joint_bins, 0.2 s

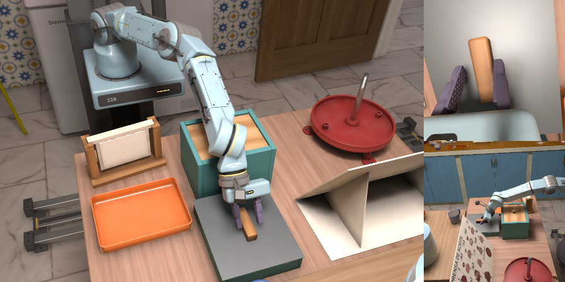R joints -23 70 -30 45 18 40 172, 861 156 71, 59 -1 -81, 0 -100 1, 40. Torso joints 483. Base. Camera 1419 -116 878, -70 25 -67, 31 95 2

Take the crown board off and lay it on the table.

129 121 129 133 138 132 105 141 128 128 128 128
